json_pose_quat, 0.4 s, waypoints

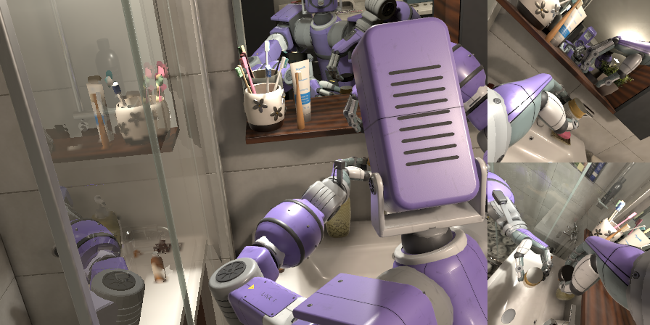R 472 -412 402, 1 0 -100, 80 60 0, 36, tips 15 22 124, 21 73 125, 4 74 125, -12 69 122. L 433 -371 316, -37 -91 -18, -93 38 0, 35, tips 15 -21 124, 21 -71 126, 4 -72 125, -12 -65 122. Camera -292 635 938, 69 -58 -42, -68 -72 -12
{"right": {"position": [0.472, -0.412, 0.402], "rotation": [0.004, 0.444, 0.896, 0.001], "gripper": 0.036, "thumb": [0.015, 0.022, 0.124], "index": [0.021, 0.073, 0.125], "middle": [0.004, 0.074, 0.125], "ring": [-0.012, 0.069, 0.122]}, "left": {"position": [0.433, -0.371, 0.316], "rotation": [0.533, 0.428, -0.636, 0.359], "gripper": 0.035, "thumb": [0.015, -0.021, 0.124], "index": [0.021, -0.071, 0.126], "middle": [0.004, -0.072, 0.125], "ring": [-0.012, -0.065, 0.122]}}

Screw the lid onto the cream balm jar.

{"right": {"position": [0.455, -0.401, 0.396], "rotation": [0.003, 0.300, 0.954, 0.003], "gripper": 0.021, "thumb": [0.016, 0.037, 0.121], "index": [0.020, 0.063, 0.123], "middle": [0.004, 0.069, 0.124]}, "left": {"gripper": 0.020, "thumb": [0.019, -0.059, 0.110], "index": [0.020, -0.048, 0.118], "middle": [0.004, -0.059, 0.121]}}
